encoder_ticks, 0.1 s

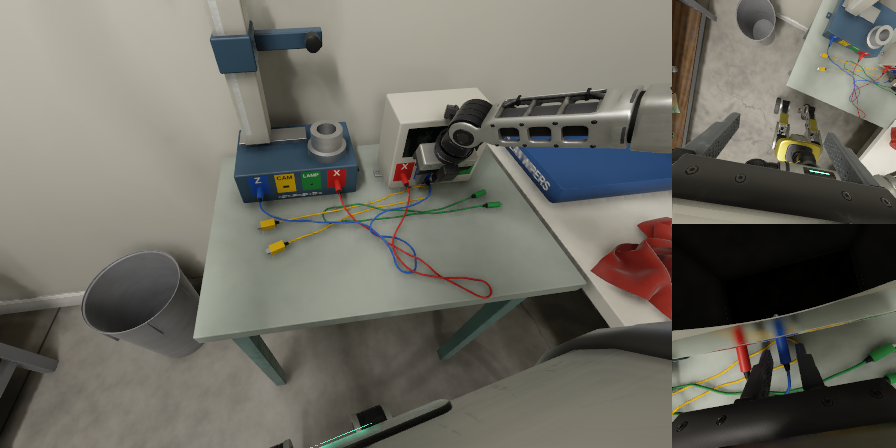R joints 81 61 -109 87 68 -47 49, 524 -385 53, 37 -7 -93, -18 -98 0, 30. L joints 166 20 -136 66 154 -115 30, 357 189 607, 0 0 -100, 0 -100 0, 110. Torso joints 433. Base. Head -18 52. Camera 112 -23 519, 59 -19 -79, -31 -95 0
2974,2739,810,3038,2825,1510,2601,30,3937,2273,498,2802,3796,745,2395,110,433,0,0,2048,1844,2639

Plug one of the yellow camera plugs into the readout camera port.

2990,2758,816,3069,2826,1489,2597,30,3938,2273,498,2802,3796,744,2395,110,432,0,0,2048,1846,2638
